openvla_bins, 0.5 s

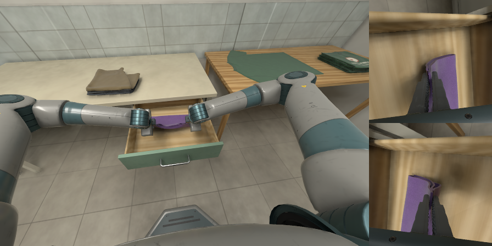R 38 -3 755, -8 14 99, 12 98 -13, 7. L -199 19 745, -8 14 99, -12 -99 13, 8. Base. Head -8 48. Camera 1304, 0 -67 -75

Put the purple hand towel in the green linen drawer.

129 139 133 125 128 128 12 129 139 130 124 127 129 8 128 128 128 128 128
